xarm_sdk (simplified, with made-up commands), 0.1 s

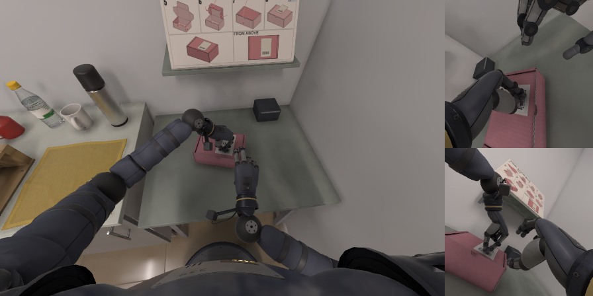R 428 -74 166, 85 -2 -53, 52 -6 85, 63, tips 15 8 125, 24 85 126, 6 85 125, -10 40 66, -21 39 60. L 536 -34 92, 0 0 -100, -29 96 0, 0, tips 14 -42 122, 24 -49 125, 5 -50 125, -10 -41 60, -21 -40 54. Base. Head -3 54. Camera 122 -4 672, 59 -3 -81, -5 -100 0
right.set_servo_cartesian([428.4, -74.1, 166.0, 121.8, -2.1, 87.4])
right.set_gripper_position(554)
right.move_thumb(15.4, 7.8, 124.7)
right.move_index(23.5, 85.5, 125.7)
right.move_middle(6.2, 85.3, 125.2)
right.move_ring(-9.9, 40.4, 66.1)
right.move_little(-21.1, 39.3, 59.6)
left.set_servo_cartesian([536.4, -34.2, 92.1, -179.7, 0.2, -163.2])
left.set_gripper_position(0)
left.move_thumb(14.0, -42.3, 121.9)
left.move_index(24.1, -49.3, 125.4)
left.move_middle(5.1, -50.0, 124.8)
left.move_ring(-9.8, -41.3, 59.9)
left.move_little(-21.2, -40.4, 54.1)
base.move(0.0, 0.0, 0.0)
head.move(-3.0, 54.0)

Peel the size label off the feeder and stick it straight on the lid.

right.set_servo_cartesian([429.3, -74.1, 165.4, 121.8, -2.1, 87.4])
right.set_gripper_position(557)
right.move_thumb(16.1, 8.0, 124.8)
right.move_index(23.5, 85.7, 125.7)
right.move_middle(6.2, 85.5, 125.2)
right.move_ring(-9.9, 40.5, 65.9)
right.move_little(-20.8, 39.3, 59.7)
left.set_servo_cartesian([536.5, -33.4, 87.0, -180.0, -0.1, -163.2])
left.move_thumb(13.3, -42.5, 121.3)
left.move_index(23.8, -49.4, 125.1)
left.move_middle(5.1, -49.6, 124.7)
left.move_ring(-9.9, -41.3, 59.9)
left.move_little(-20.6, -40.5, 54.1)
head.move(-3.1, 54.1)
